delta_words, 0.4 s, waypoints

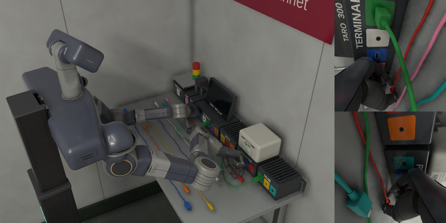R 253 1078 1064, 30 71 -64, 91 -2 40, 5, tips 15 32 125, 15 61 126, 6 43 75, -10 40 66, -21 39 59. L 59 1079 1503, -29 71 64, -90 2 -43, 5, tips 14 -32 124, 15 -61 125, 7 -44 74, -10 -40 66, -22 -39 60. Base. Camera 1091, -3 57 82, 100 5 0

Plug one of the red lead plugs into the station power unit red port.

R down 1 near 1 tipaway 0 close 5t501505500i501494500m500500500r500500500l500500499 L left 1 down 2 tipaway 0 close 3t501496500i500503500m500500500r500499499l501500500
